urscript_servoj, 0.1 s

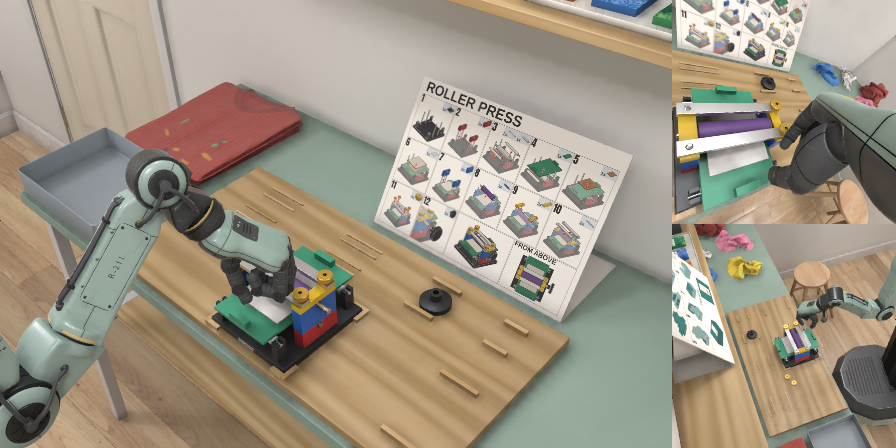R joints -13 2 131 -25 -105 32, 509 32 154, -3 2 -100, 85 -52 -3, 17, tips 19 30 149, 20 81 150, 8 53 90, -13 49 79. Torso joints 675. Base. Camera 174 -765 965, 40 67 -62, 84 -54 -4
servoj([-0.2334, 0.0347, 2.2792, -0.4340, -1.8272, 0.5670])
rq_move(217)
set_thumb([0.019, 0.030, 0.149])
set_index([0.020, 0.081, 0.150])
set_middle([0.008, 0.053, 0.090])
set_ring([-0.013, 0.049, 0.079])
set_torso([0.675])
set_base([0.000, 0.000, 0.0000])

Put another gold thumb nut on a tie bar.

servoj([-0.2339, 0.0423, 2.2796, -0.4334, -1.8361, 0.5638])
rq_move(215)
set_thumb([0.019, 0.029, 0.149])
set_middle([0.007, 0.053, 0.090])
set_base([0.000, 0.000, -0.0001])
